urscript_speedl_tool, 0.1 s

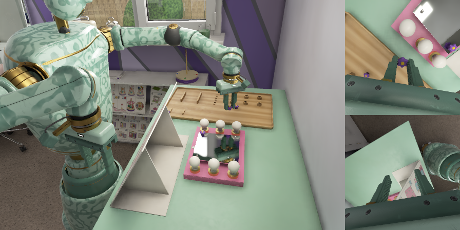R -204 417 448, 0 100 0, -89 0 45, 53. L 208 572 937, 0 100 -3, -96 -1 -27, 22. Base. Camera 700, -4 54 84, 100 7 0

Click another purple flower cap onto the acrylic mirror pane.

speedl(in_tool([0.000, 0.000, 0.000, 0.00, 0.00, 0.00]), a=5) # right
rq_move(132) # right
speedl(in_tool([0.002, 0.006, 0.004, 0.00, 0.00, 0.00]), a=5) # left
rq_move(255) # left
set_base([0.066, -0.087, -0.38])
